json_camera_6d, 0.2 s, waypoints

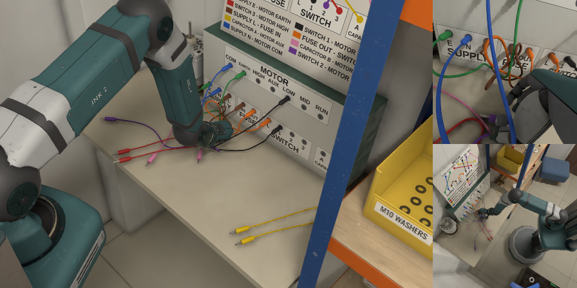R -12 -8 1308, -22 35 91, 89 -31 33, 10, tips 17 29 106, 17 65 108, 6 43 74. Base. Camera 1717, 1 -72 -70
{"arm": {"position": [-0.012, -0.008, 1.308], "rotation": [-0.393, -0.887, 0.242, 0.893, -0.306, 0.329], "gripper": 0.010, "thumb": [0.017, 0.029, 0.106], "index": [0.017, 0.065, 0.108], "middle": [0.006, 0.043, 0.074]}, "base": [0.000, 0.000, 0.000]}

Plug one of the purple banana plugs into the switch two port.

{"arm": {"position": [-0.018, 0.008, 1.318], "rotation": [-0.393, -0.887, 0.244, 0.894, -0.306, 0.328], "gripper": 0.010, "thumb": [0.017, 0.028, 0.106], "index": [0.018, 0.065, 0.108], "middle": [0.006, 0.043, 0.074]}, "base": [0.000, 0.000, 0.000]}
